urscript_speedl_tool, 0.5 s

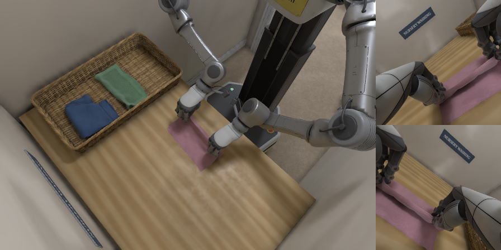R 49 1035 567, -16 98 -13, -75 -21 -63, 0, tips 17 41 135, 26 53 135, 7 53 136, -11 52 132. L 156 1034 430, -17 98 -12, 79 21 58, 0, tips 17 -41 135, 27 -54 136, 7 -54 136, -12 -52 131. Base. Camera 1089, 5 89 46, 100 -6 0

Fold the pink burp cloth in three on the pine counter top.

speedl(in_tool([0.001, -0.010, 0.009, 0.00, 0.00, 0.00]), a=5) # right
rq_move(255) # right
set_thumb([0.000, 0.000, 0.000]) # right
set_index([0.000, 0.000, 0.000]) # right
set_middle([0.000, 0.000, 0.000]) # right
set_ring([0.000, 0.000, 0.000]) # right
speedl(in_tool([0.000, 0.009, 0.009, 0.00, 0.00, 0.00]), a=5) # left
rq_move(255) # left
set_thumb([0.000, 0.000, 0.000]) # left
set_index([0.000, 0.000, 0.000]) # left
set_middle([0.000, 0.000, 0.000]) # left
set_ring([0.000, 0.000, 0.000]) # left
set_base([0.000, 0.000, 0.000])
